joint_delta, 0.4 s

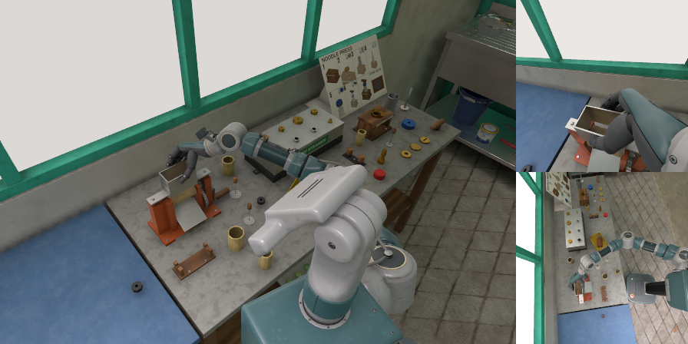R joints 72 26 -65 71 86 -49 35, 687 53 222, -16 65 -74, 97 25 1, 48, tips 14 13 124, 20 76 126, 4 76 125, -12 76 121, -27 76 109. Torso joints 673. Base. Camera -123 232 1005, 62 -36 -69, -47 -88 3

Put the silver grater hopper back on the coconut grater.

R493500488492511515484485t501516498i501492499m500496499r500498500l500499500 B500500500
